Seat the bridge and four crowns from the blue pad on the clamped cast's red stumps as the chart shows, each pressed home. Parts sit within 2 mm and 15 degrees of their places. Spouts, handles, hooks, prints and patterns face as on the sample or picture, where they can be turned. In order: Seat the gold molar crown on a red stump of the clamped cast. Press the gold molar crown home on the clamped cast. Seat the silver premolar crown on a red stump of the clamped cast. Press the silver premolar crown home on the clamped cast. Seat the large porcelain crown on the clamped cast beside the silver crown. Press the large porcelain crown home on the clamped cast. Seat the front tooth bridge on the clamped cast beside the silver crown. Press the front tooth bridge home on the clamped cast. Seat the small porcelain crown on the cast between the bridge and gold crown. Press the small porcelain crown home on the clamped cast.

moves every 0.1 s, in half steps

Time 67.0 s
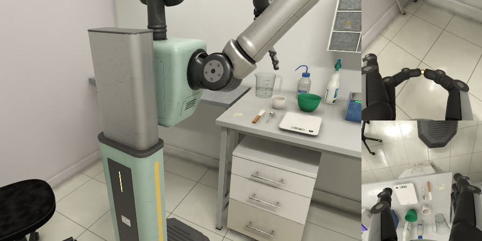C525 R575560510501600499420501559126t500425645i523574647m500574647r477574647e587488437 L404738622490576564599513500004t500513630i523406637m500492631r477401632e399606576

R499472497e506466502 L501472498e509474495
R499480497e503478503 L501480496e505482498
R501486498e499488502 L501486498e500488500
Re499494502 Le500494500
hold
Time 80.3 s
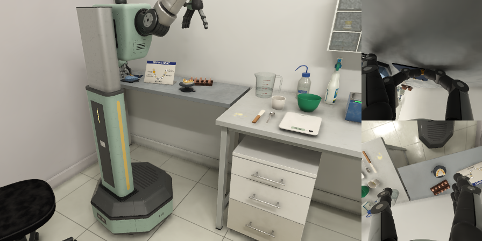C525 R520534644501600499425501566126t500425645i523574647m500574647r477574647e526461569 L390640794554580473525515596004t500513630i523406637m500492631r477401632e357546744

hold
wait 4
L499498497
L497498497
hold
hold
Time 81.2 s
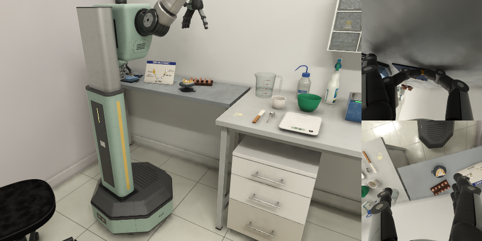C525 R520534644501600499425501566126t500425645i523574647m500574647r477574647e526461569 L390640794554580473525515596004t500513630i523406637m500492631r477401632e357546744

hold
hold
hold
hold
L501498496
hold
hold
hold
hold
hold
L501496496
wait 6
Lt500498499m500503499
Lt500500501m500501500
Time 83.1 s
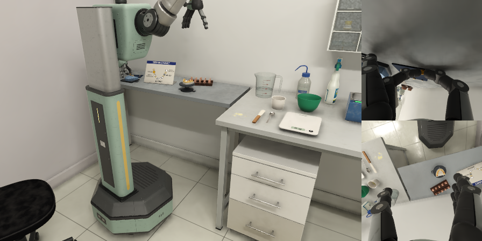C525 R520534644501600499425501566126t500425645i523574647m500574647r477574647e526461569 L390640794554580473525515596004t500513630i523406637m500492632r477401632e357546744

Lt500501500m500499500
hold
Lt500502500m500498500
Lt500504499i500496497m500494499r500498498
Lt500506499i500494495m500492499r500497498
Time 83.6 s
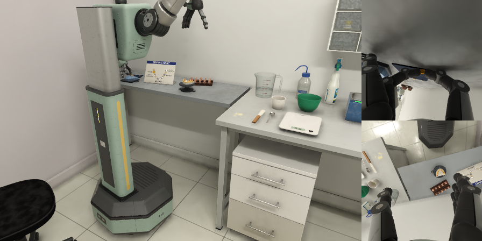C525 R520534644501600499425501566126t500425645i523574647m500574647r477574647e526461569 L390640794554580473525515596008t500515630i523406636m500490631r477401632e357546744

Lt500504499i500493494m500494499
Lt500502500r500498498
Lr500499499
hold
Li500496496
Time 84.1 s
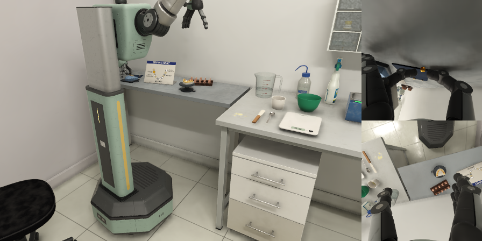C525 R520534644501600499425501566126t500425645i523574647m500574647r477574647e526461569 L390640794554580473525515596017t500519629i523402633m500484630r477398630e357546744

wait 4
Li500494494
hold
Li500496496
Li500496496
hold
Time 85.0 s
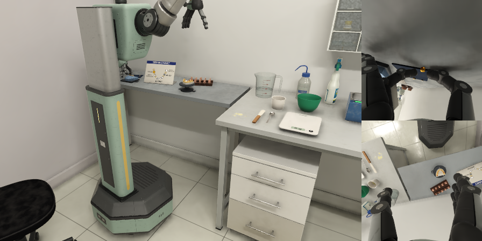C525 R520534644501600499425501566126t500425645i523574647m500574647r477574647e526461569 L390640794554580473525515596017t500519629i523402633m500484631r477398629e357546744

L501494496500500504500i500496496
L501490496504504512500e485480500
L504486495508508518500e477472499
L503484497509510525500e487472501
L506486500510512528500i500496496
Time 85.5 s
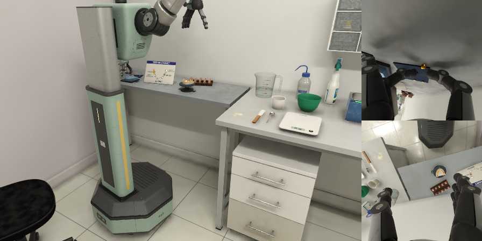C525 R520534644501600499425501566126t500425645i523574647m500574647r477574647e526461569 L390638794542587475527515595017t500519629i523402633m500484631r477398629e353541744

L510490502513510531500
L513492505515508532500
L512494507514508529500
L512498507514508529500i500494494
L514498508515508532500
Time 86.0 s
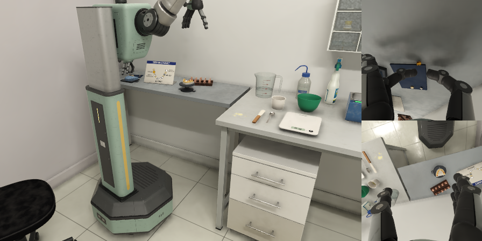C525 R520534644501600499425501566126t500425645i523574647m500574647r477574647e526461569 L393637797514598484532511594017t500519629i523402633m500484630r477398629e355537746

L512498507513508527500i500496496
L509498506510506519500i500496496
L506498502506504513500
Li500496496
hold
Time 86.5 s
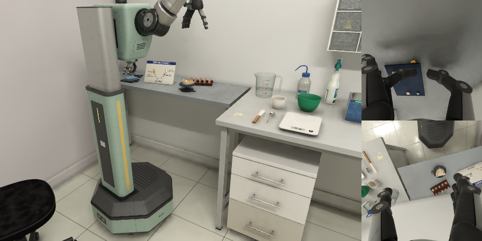C525 R520534644501600499425501566126t500425645i523574647m500574647r477574647e526461569 L395637799497600491535509593017t500519629i523402633m500484631r477398629e361536747

hold
L500498496
Li500496496
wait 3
Li500494494
hold
Li500496496
Li500496496
hold
Li500496496
L501502496500506500500
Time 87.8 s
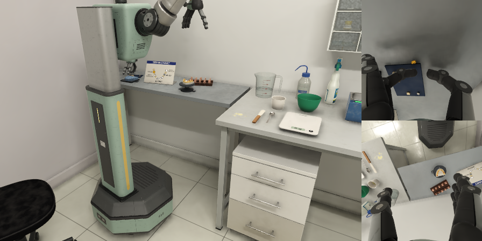C525 R520534644501600499425501566126t500425645i523574647m500574647r477574647e526461569 L395637798497600491535509593017t500519629i523402633m500484631r477398629e361536747

L503508497497510501500
L503510497497508501500
L501510498i500496496
L497508497
L494504498
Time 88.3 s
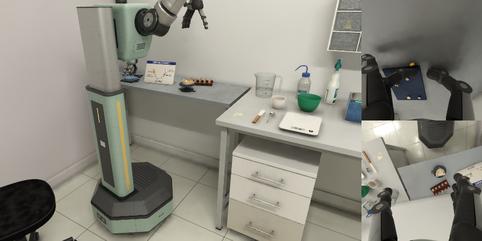C525 R520534644501600499425501566126t500425645i523574647m500574647r477574647e526461569 L395641798496599490539511591017t500519629i523402633m500484631r477398629e364538748

Li500494494
L496498499
L496498499i500496496
L494498498i500496496
L494496498
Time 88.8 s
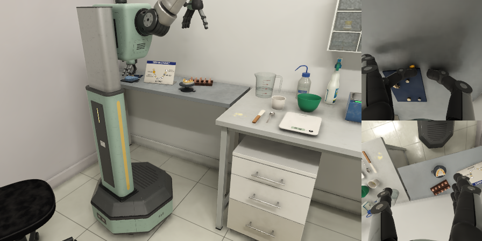C525 R520534644501600499425501566126t500425645i523574647m500574647r477574647e526461569 L393641799496599490539511591017t500519629i523402633m500484630r477398629e363538748

L494496498i500496496
L496496499
L496496499
hold
L497496497i500496496
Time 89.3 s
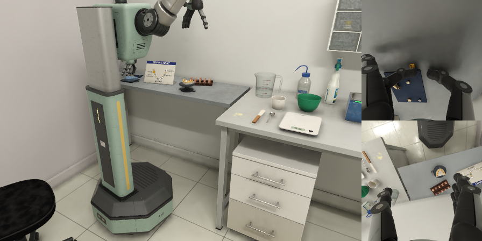C525 R520534644501600499425501566126t500425645i523574647m500574647r477574647e526461569 L392640799496599490539511591017t500519629i523402633m500484630r477398629e363538747

L497494497
L499492497
L499488497
L498486495i500496496
L495488491
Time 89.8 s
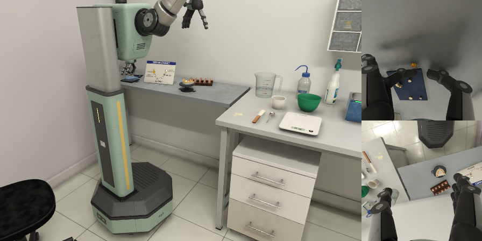C525 R520534644501600499425501566126t500425645i523574647m500574647r477574647e526461569 L392638798496599490539511591017t500519629i523402633m500484630r477398629e361537747

L491490486
L485490483
L486492481i500496496
L489494485
L494496489
